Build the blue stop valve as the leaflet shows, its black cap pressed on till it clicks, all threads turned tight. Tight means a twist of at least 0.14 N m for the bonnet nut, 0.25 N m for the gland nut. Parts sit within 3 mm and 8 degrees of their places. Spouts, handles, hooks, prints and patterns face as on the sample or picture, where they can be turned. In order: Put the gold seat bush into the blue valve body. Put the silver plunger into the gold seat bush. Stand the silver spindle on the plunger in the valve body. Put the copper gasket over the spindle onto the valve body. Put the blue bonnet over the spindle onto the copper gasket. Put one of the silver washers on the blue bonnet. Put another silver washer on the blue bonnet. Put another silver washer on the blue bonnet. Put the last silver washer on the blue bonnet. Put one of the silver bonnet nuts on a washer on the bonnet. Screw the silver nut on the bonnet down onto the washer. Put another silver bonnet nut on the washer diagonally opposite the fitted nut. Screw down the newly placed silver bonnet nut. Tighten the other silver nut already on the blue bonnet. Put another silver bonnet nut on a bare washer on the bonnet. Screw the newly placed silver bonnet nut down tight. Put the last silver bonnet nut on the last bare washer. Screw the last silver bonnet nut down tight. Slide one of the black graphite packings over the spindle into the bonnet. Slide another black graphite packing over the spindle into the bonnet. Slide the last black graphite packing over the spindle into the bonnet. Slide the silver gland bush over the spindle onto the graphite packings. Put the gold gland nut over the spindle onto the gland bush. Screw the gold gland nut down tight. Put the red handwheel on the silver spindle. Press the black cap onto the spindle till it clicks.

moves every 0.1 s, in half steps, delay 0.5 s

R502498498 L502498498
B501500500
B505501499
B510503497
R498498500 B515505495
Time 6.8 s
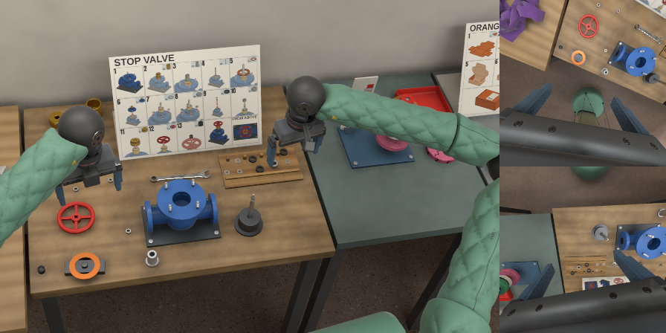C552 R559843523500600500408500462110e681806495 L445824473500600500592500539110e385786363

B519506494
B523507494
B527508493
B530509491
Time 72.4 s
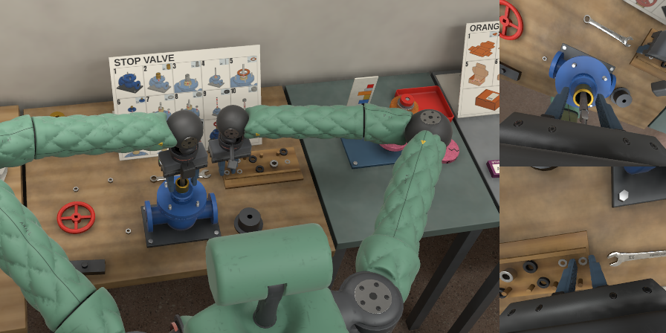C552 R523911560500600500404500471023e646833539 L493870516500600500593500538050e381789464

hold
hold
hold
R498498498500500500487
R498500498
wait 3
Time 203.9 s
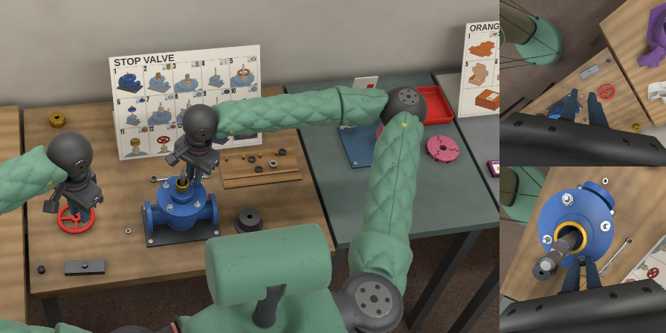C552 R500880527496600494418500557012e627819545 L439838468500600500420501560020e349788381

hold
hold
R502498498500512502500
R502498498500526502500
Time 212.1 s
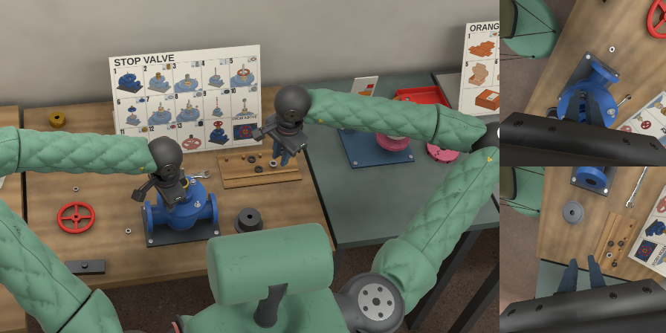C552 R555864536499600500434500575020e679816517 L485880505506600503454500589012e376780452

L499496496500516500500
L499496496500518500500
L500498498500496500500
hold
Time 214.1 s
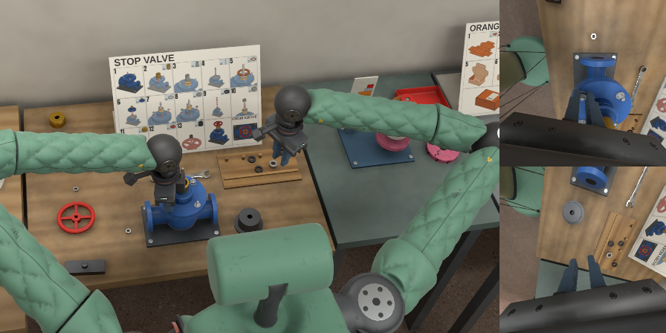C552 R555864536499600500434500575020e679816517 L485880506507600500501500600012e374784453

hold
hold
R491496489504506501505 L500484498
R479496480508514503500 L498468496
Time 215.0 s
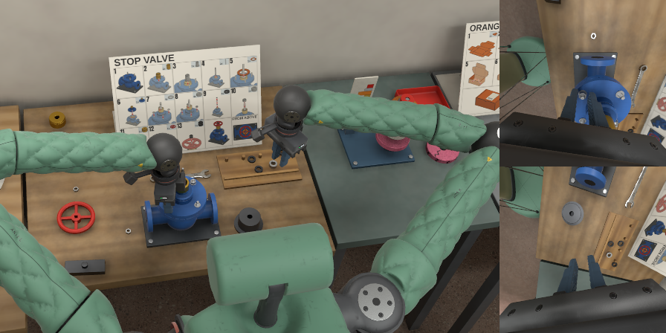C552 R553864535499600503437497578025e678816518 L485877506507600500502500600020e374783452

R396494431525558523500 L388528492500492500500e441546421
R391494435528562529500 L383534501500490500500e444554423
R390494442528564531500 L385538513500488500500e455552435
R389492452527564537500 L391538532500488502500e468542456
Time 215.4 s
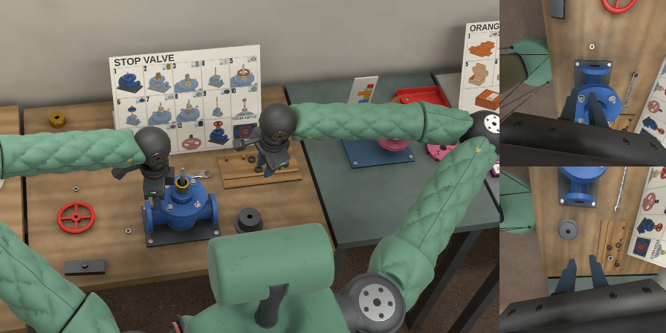C552 R540864524496599516461483590025e667812526 L474873505507600500498500600025e366784441

R388494460526566543500 L398540551500488502500e481538480
R387492470527566551500 L409540574500488502500e493530507
R391492484525564555500e338498523 L423538589500490500500e506522531
R395492495524558557500e349476505 L435536593500492502500e514520549
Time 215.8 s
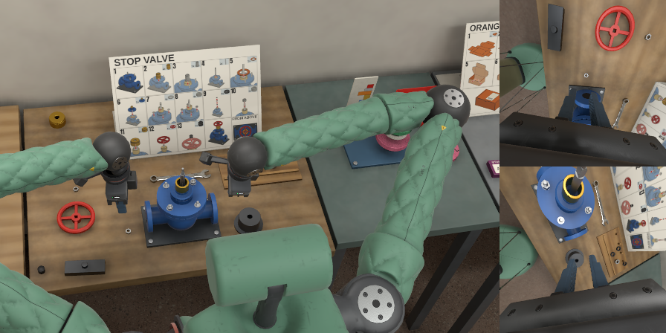C552 R518863511490592538506463593025e639804538 L451880505508600500491500600025e355793424

R396494503522552558500e359448488 L443536592502492502500e515520555
R400500509522546558500e368430475 L455536576502492502500e517520552
R404510508520542560500e368428463 L464538561502492502500e514522549
R414528509517534554500e379460467 L479538539502494500500e511524539
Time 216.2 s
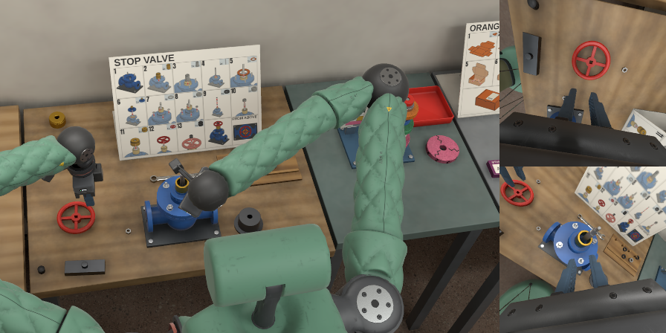C552 R491862505483576563564460565025e603801546 L429891522508600500482501598025e353800422

R428544507514526545500e390486472 L492536519
R446564507508516527500e411516483 L501526506
R462574505e431540493 L504508501500500502500
R476586503e448560505
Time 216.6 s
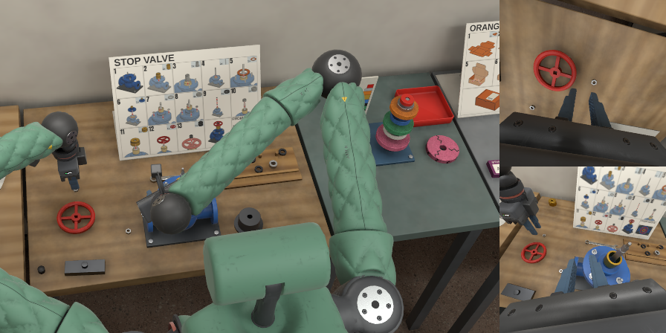C552 R472863506479560577590482539025e573788540 L419898535507600501477501597025e355803430

R490590499e459568509
R498592498e465570509
R499584496e471566508
R502566498e478554505
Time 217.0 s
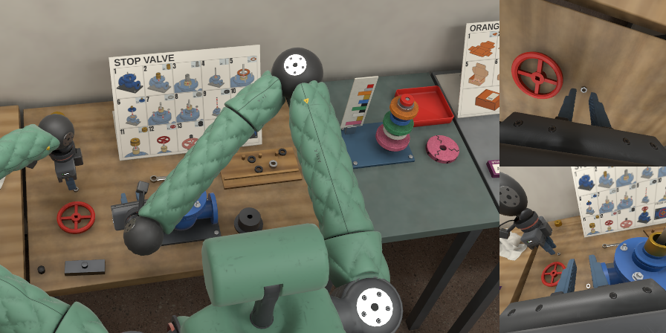C552 R459875508478550584597500526025e554788536 L418904538507600502476500597025e356805433

R502550498e484542504
R504528498
R504510499
hold
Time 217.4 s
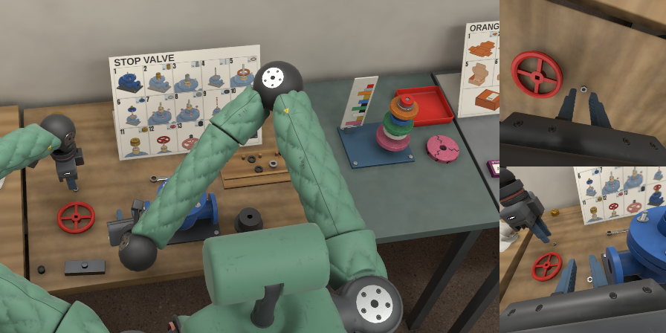C552 R457894508477550584596500526025e546801537 L418904538507600501476500597025e356805433

hold
hold
R502496498
L504496499
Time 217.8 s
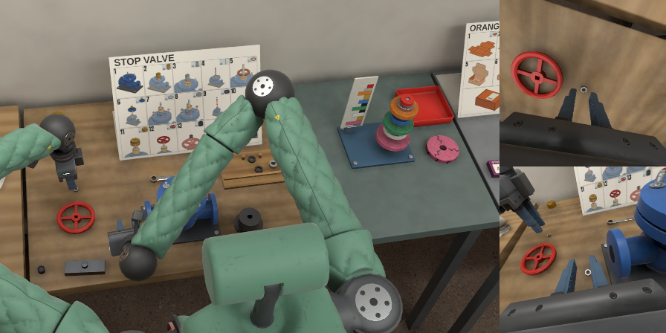C552 R458902508477550584596500527025e544806538 L418904538507600502476500597025e356805433

R504496498
L504496499
R504496499 L504496499
hold
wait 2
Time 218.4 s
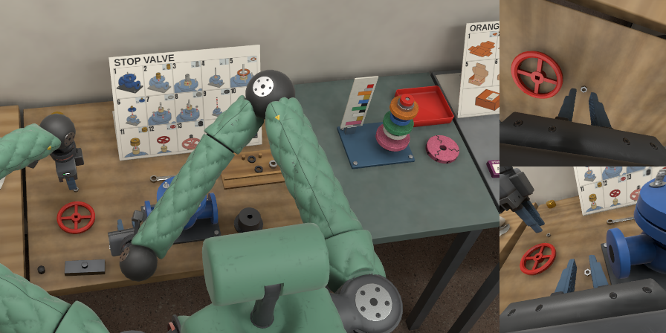C552 R458901508477550583596500527025e544806538 L418904538507600502476500597025e356805433

hold
hold
R502508498500496502500
R504522498500492502500
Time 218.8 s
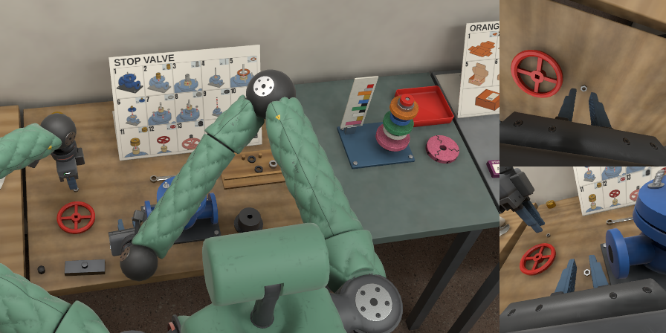C552 R458901508477550583596500527025e544806538 L418904538507600502476500597025e356805434

R504534499500490500500
R502536500500490500500e496520501
R502530500
R502522498
R502510498
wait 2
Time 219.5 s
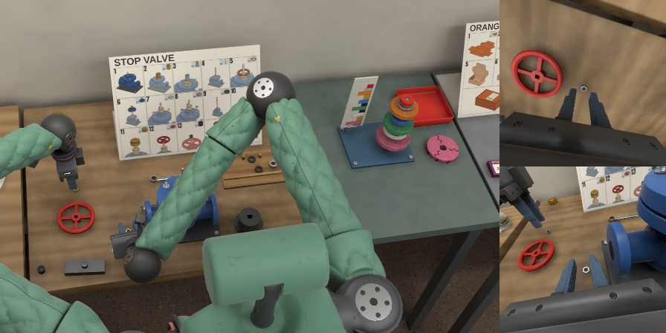C552 R458907508473550582595500532025e544809538 L418904538507600502476500597025e356805434

hold
R502496498500500500475
hold
hold
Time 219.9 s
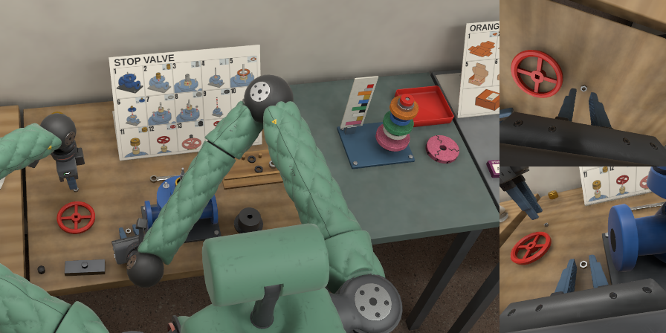C552 R458911508471550582594500533025e543811538 L418904538507600502476500597025e356805434

hold
hold
hold
hold
hold
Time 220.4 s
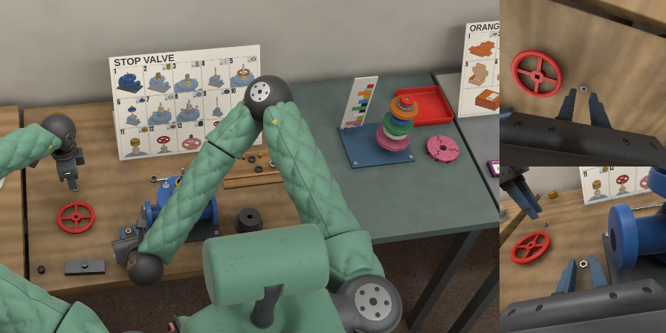C552 R458911508471550582594500533012e543811538 L418904538507600502476500597025e356805434

R502478500
R502452500e514472500
R502424500e522448499
R504400498e532434498
R504380498e542424495
R504372498e545420490
R504366499e551418489
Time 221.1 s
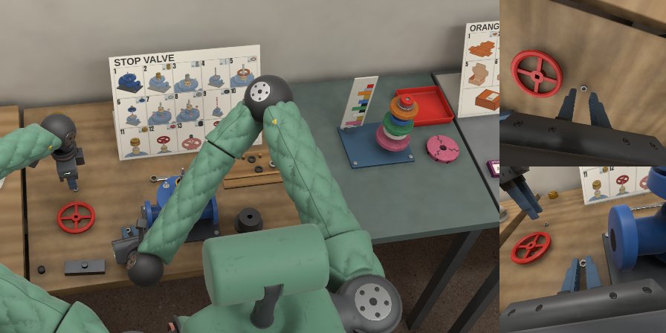C552 R458908508471550582594500533012e545808538 L418904538507600501476500597025e356805434

R508372501e553426489
R518386502e559436490
R529400504500498500500e567444491
R537424503498492496500
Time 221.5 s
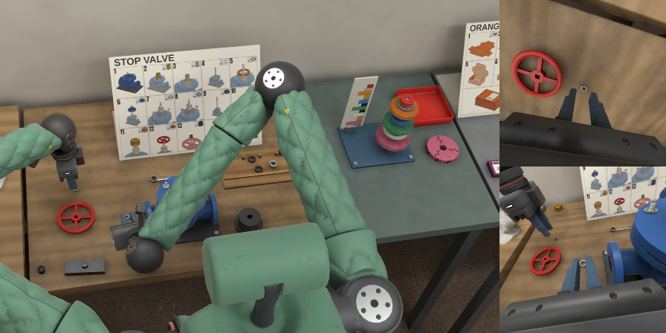C552 R458888508471550582594500533012e552792537 L419904538507600501476500597025e356805434

R539440503493484493500
R536454501487472490500
R536464499482460488500e632494507
R540470499482452488500e650504505
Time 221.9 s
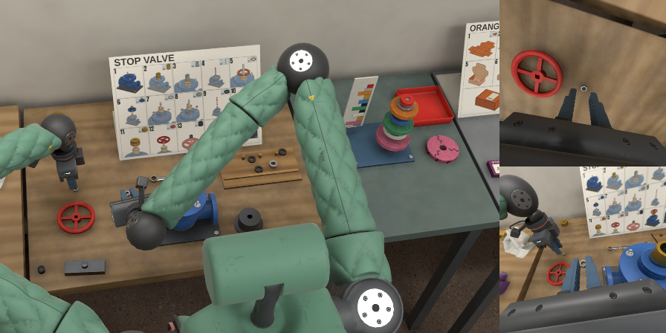C552 R461863508471550581594500533012e565776534 L418904538507600502476500597025e356805434

R546472498485446490500e664518503
R552476497487444496500e671534498
R556478499492442499500e670542488
R558484499494442503500e667552481
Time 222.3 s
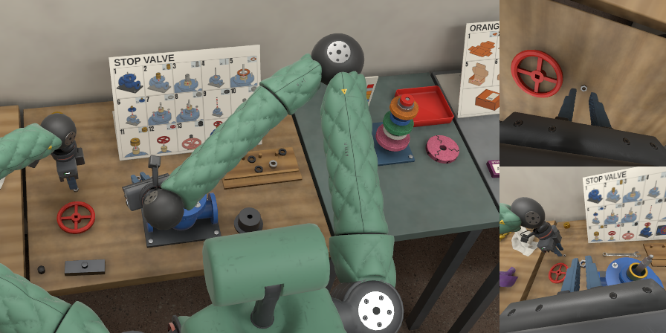C552 R469851509461559571586497551012e587771534 L419904538507600502476500597025e356805434

R558486499497442506500e656556472
R554492497498444512500e647560469
R552498497500444516500e630556463
R546506496505446520500e606550464
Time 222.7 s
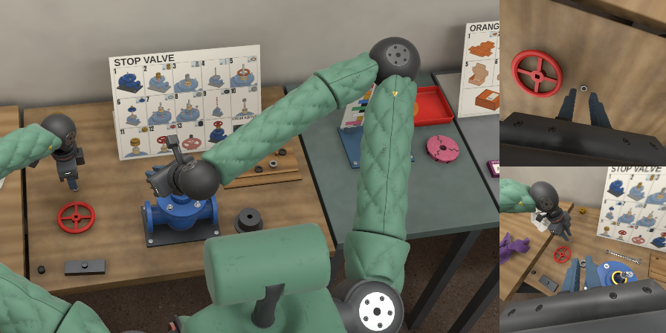C552 R477847509443566549564499577012e621774533 L419903538507600502476500597025e356805433

R540510497507452521500
R540524499507464519500
R542538501504476514500
R538562501
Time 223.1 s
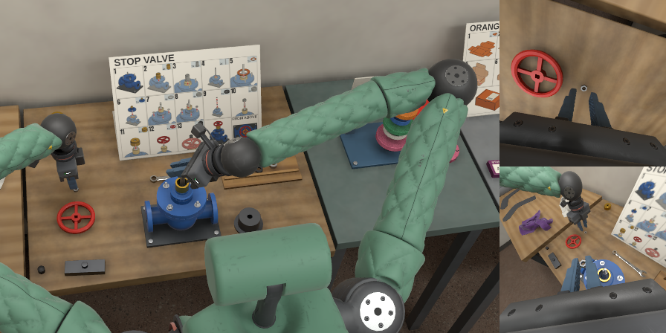C552 R488845509425563521529503596012e652785526 L419903538507600502476500597025e356805433

R530578500500496502500e519554506
R518588500e504566518
R508582499e493566521
R502564498
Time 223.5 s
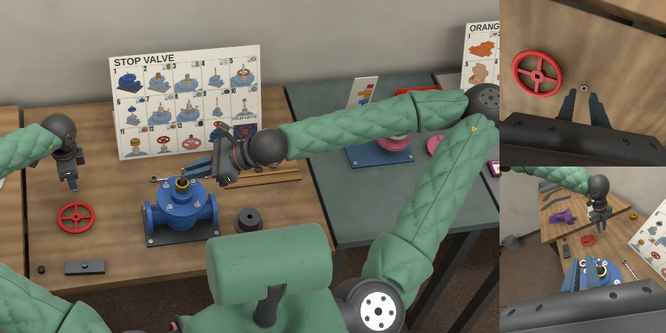C552 R497848509414551499498500600012e668793519 L419904538507600502476500597025e356805433

R499538496
R499516496
hold
hold
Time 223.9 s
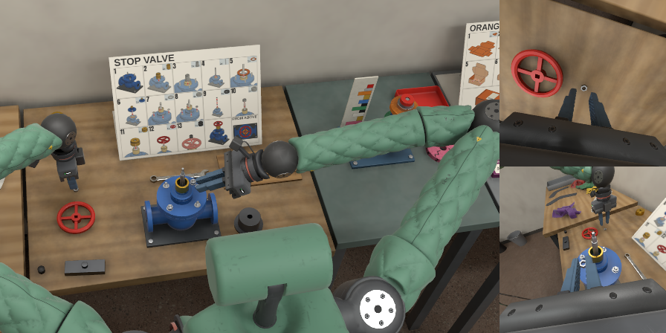C552 R503864510413550496495500600012e672806521 L419903538507600502476500597025e356805433

hold
hold
hold
R499500496
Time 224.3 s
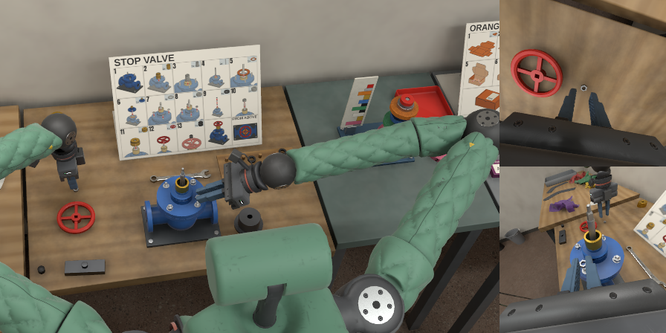C552 R503872510413550496495500600012e672812522 L419903538507600502476500597025e356805433

hold
hold
hold
hold
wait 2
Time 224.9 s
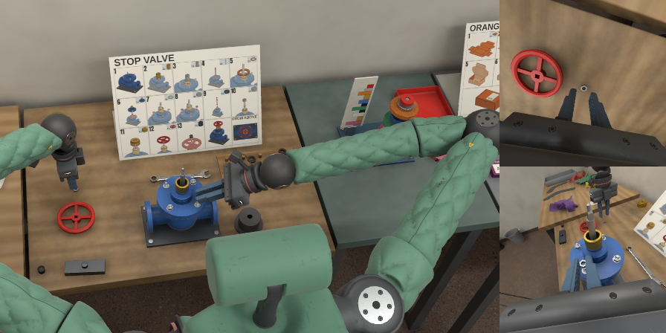C552 R503872510413550496495500600012e671812522 L419904538507600501476500597025e356806433

R499500496
R502502498
R504506498
R504508498
R501508496
R499508496
R499508496
R500508498
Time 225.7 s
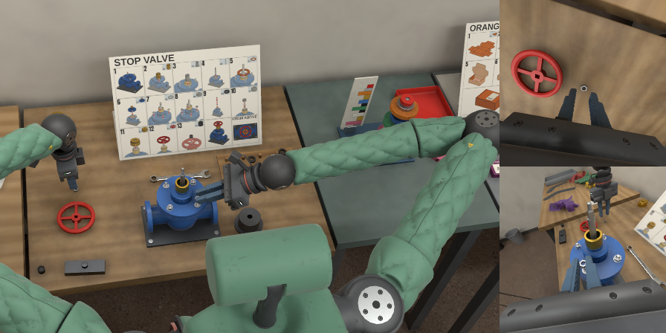C552 R503873510413550496495500600012e672813522 L419904538507600501476500597025e356806433

R502506498
R502506498
R501504496
R502502498
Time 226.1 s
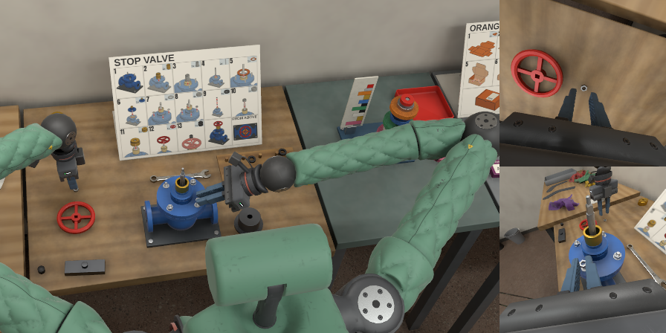C552 R503875510413550496495500600012e672815523 L419904538507600502476500597025e356806433

hold
hold
hold
hold
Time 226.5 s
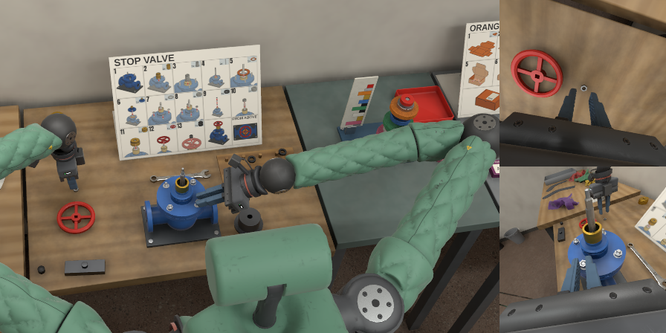C552 R503877510413550496495500600012e672817523 L419904538507600502476500597025e356806433

hold
hold
R502498498500500500510
R502498498500500500508
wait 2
R499498496502500498500
R499500496502494488500e471454512
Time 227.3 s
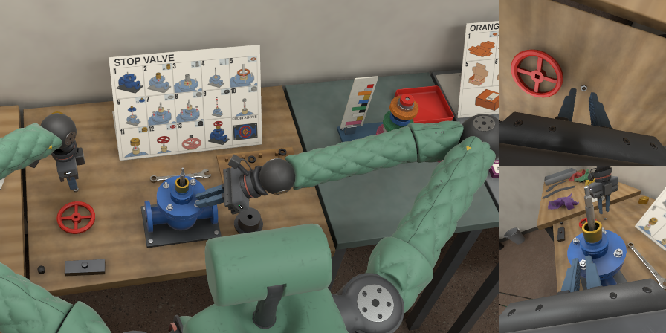C552 R503877510413550495495500600012e672817523 L419904538507600502476500597025e356806433

R500500498503488473500e454416518
R500500498503486463500
R499504496506482453500
R501504496509478444500
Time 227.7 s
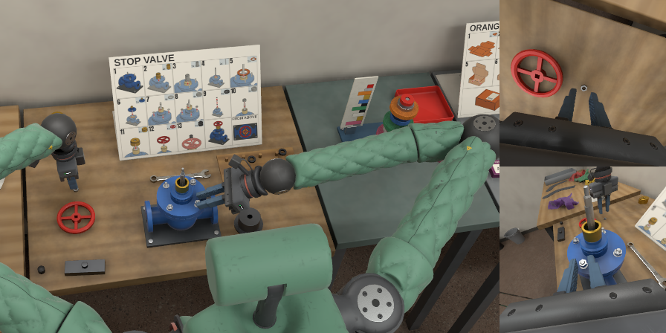C552 R503877510414551496495500600020e672817523 L419904538507600501476500597025e356806433

R501502496513476442500e394412526
R503504496515476442500
R504504498517476441500e374420522
R502502500517476445500
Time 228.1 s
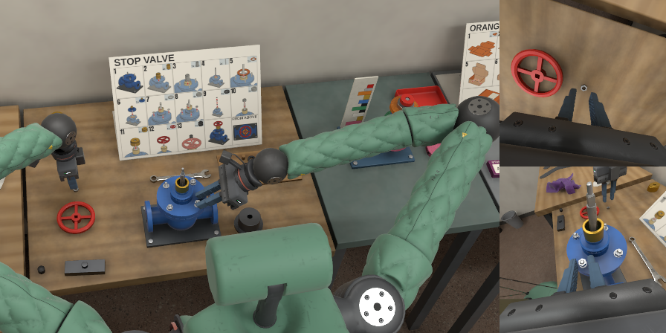C552 R503878510429569489485500599020e661798526 L419904538507600501476500597025e356805433

R502502498518478451500
R504502498517482460490e389446502
R504500499513490476500
R504498499505508491500
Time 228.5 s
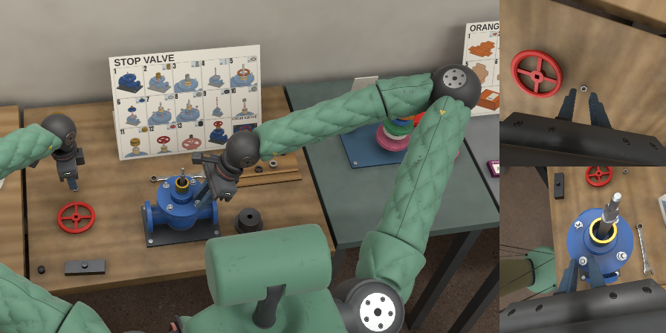C552 R503879510465593489468500595020e638779530 L419904538507600501476500597025e356806433

R506498499502548498500
R506498497500584500494e474468487
R503498496500604500500
R501498496500612500500e460450475
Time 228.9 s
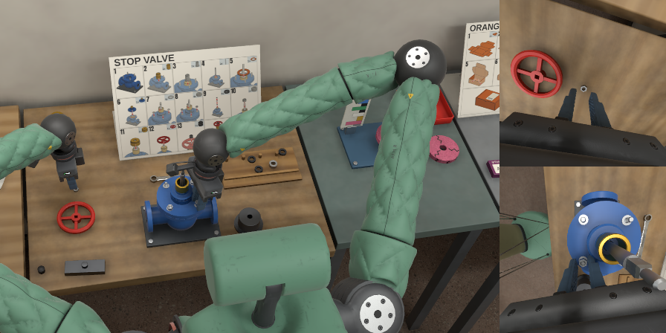C552 R503880510493600497457500590014e618767529 L418904538507600502476500597025e356805433

R501498496500616500504
R499498496500614500500e450448470
R499498496500616502500
R499498496500618502500e439448465
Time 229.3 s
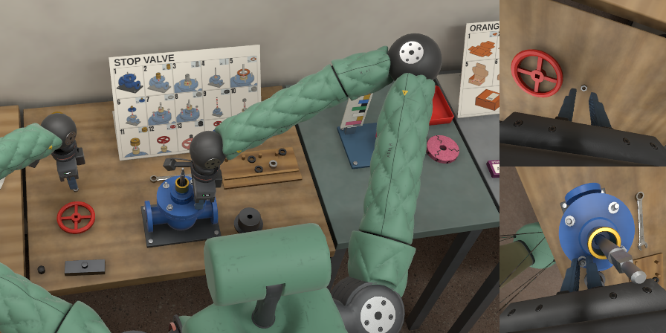C552 R504880510493600501504500600012e614760526 L419903538507600502476500597025e356805433

R500498498500614502500e463484491
R500498498500606500510e491526523
R502498498500574502508e504536530
R504498499500536502500
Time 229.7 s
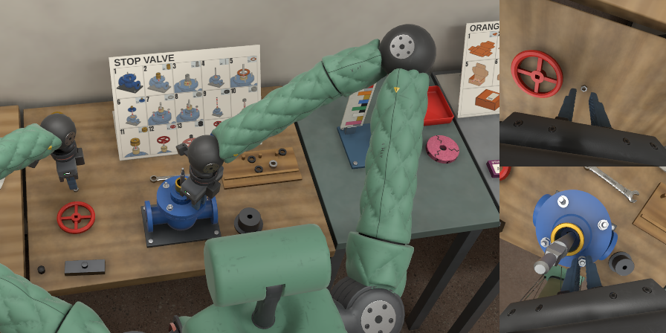C552 R503880509496600506575499566012e605748518 L418904538507600502476500597025e356806433

R502496498500482502500
R501496496500434500500
R504498498500404500500e535554538
R504500501500392500500
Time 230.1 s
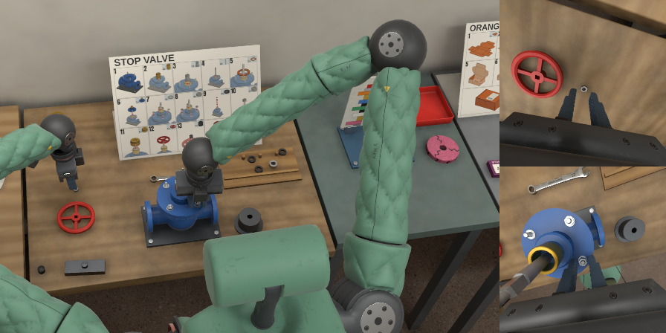C552 R503880509500600507600500499022e602747518 L418904538507600501476500597025e356806433

R504500501500388500500e539562537
R504498499500388500500
R502496498500388500500e532560532
R502498498500390500500
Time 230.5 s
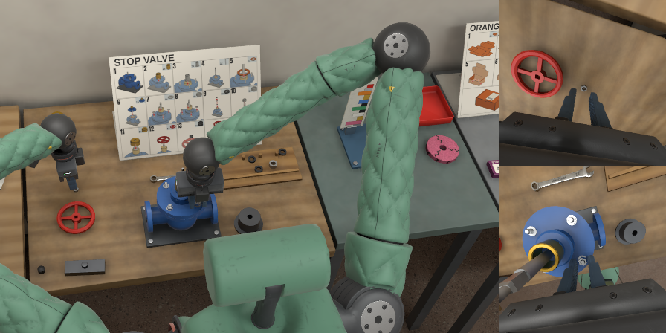C552 R503880509498600507593500536020e607752522 L418903538507600502476500597025e356805433

R502498500500392500500e522556527
R502498500500398500500
R502498500500408500500e511546523
R502498500500440500500
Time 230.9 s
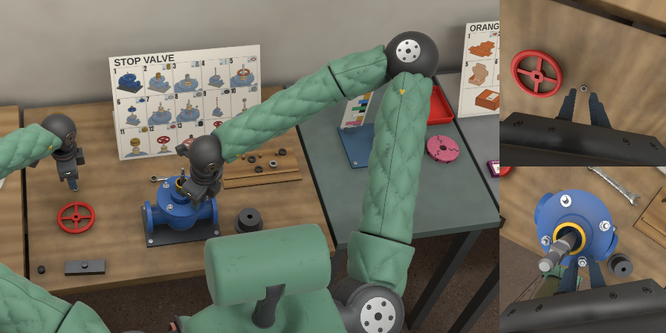C552 R503880509494600503529499596020e615763528 L419904538507600502476500597025e356805433

hold
R502498498500496500500
hold
R502496498500500500489
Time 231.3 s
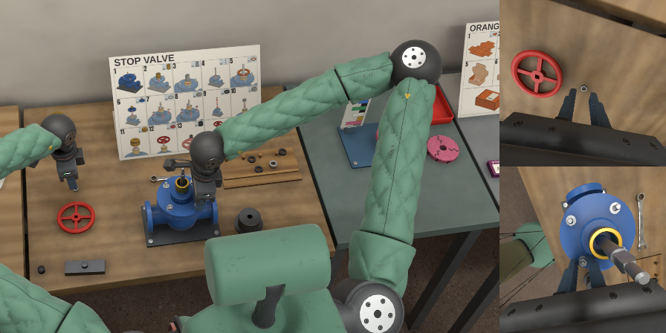C552 R503880510494600498468500595020e620772532 L418904538507600502476500597025e356806433

R502496500500498500500
R502498500500504502500
R502498498500538502500e492492499
R504498498500576500500
R503498496500600500500e476464485
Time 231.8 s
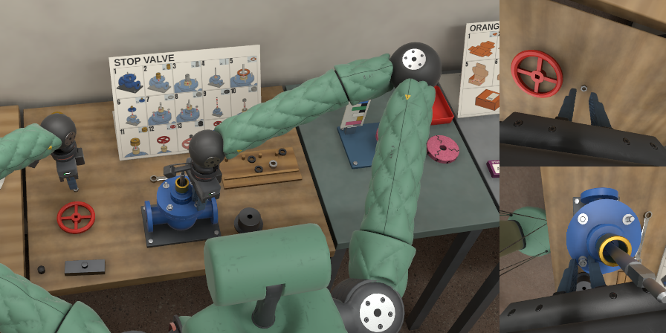C552 R503880510494600497458500591020e620773533 L418904538507600502476500597025e356805433

R503498496500606500495
R501498496500608500500e465458482
R501498496500612500500
R501498496500614500500e455454480
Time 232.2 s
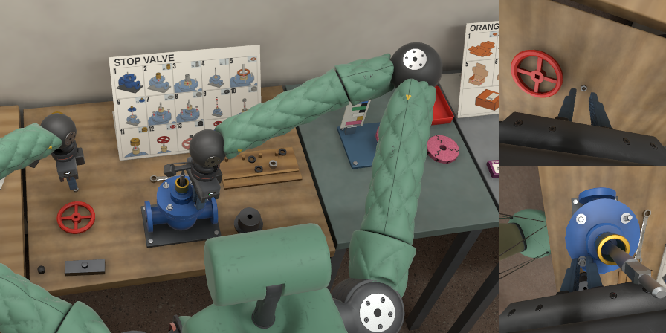C552 R503880510493600498474500596014e619770531 L419903538507600501476500597025e356805433

R501498496500614500500
R501498496500610500500e451458476
R501498496500606500500
R501498496500586500510e457470481
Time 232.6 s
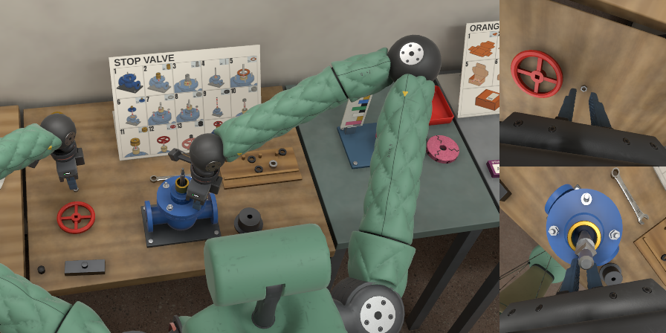C552 R503880510494600504547500589014e613760527 L418904538507600502476500597025e356805433

R501498496500550500506
R502498498500506500500
R504498498498452500500
R504498499498412500500e533550536
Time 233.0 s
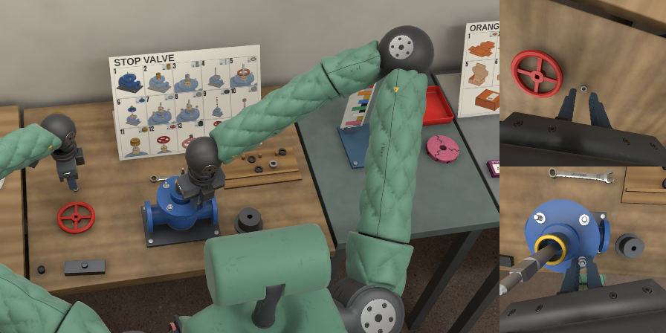C552 R503880509498600507596500528014e605750520 L418904538507600501476500597025e356806433

R504498499500396500500
R502498500500390502500e537558536
R502498498500386500500
R504498499500386500500e535562534
